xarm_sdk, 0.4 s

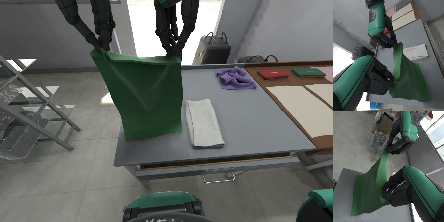R 422 -46 1147, 0 3 -100, 37 93 2, 1, tips 16 36 125, 24 51 126, 5 52 127, -13 47 122, -27 49 109. L 424 102 1161, 0 -3 -100, -40 92 -3, 0, tips 15 -38 125, 21 -50 126, 2 -47 125, -13 -47 122, -27 -48 109. Base. Head -5 42. Camera 148 -7 1265, 63 -6 -78, -9 -100 1
right.set_servo_cartesian([422.2, -46.0, 1147.1, 178.6, -0.5, 158.1])
right.set_gripper_position(7)
right.move_thumb(16.3, 35.9, 125.0)
right.move_index(24.1, 51.0, 125.8)
right.move_middle(4.5, 52.3, 126.5)
right.move_ring(-12.8, 47.3, 122.1)
right.move_little(-27.2, 48.7, 109.4)
left.set_servo_cartesian([424.0, 101.7, 1161.0, -178.1, -0.5, -156.5])
left.set_gripper_position(0)
left.move_thumb(15.4, -37.8, 124.6)
left.move_index(21.5, -50.2, 125.6)
left.move_middle(2.3, -46.8, 125.2)
left.move_ring(-12.7, -47.2, 121.6)
left.move_little(-27.1, -48.5, 109.2)
base.move(0.0, 0.0, 0.0)
head.move(-5.0, 42.1)

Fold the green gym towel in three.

right.set_servo_cartesian([462.3, -45.6, 1109.7, 178.5, -0.3, 158.1])
right.set_gripper_position(0)
right.move_thumb(18.7, 66.7, 110.8)
right.move_index(19.3, 35.3, 118.8)
right.move_middle(4.9, 42.5, 121.1)
right.move_ring(-12.7, 47.1, 122.0)
right.move_little(-27.3, 48.7, 109.4)
left.set_servo_cartesian([464.8, 101.3, 1122.9, -177.9, 0.0, -156.5])
left.move_thumb(18.6, -67.8, 110.6)
left.move_index(19.0, -32.2, 117.2)
left.move_middle(4.7, -38.9, 120.7)
left.move_ring(-12.6, -47.7, 121.5)
left.move_little(-27.0, -48.5, 109.2)
head.move(-5.0, 42.2)
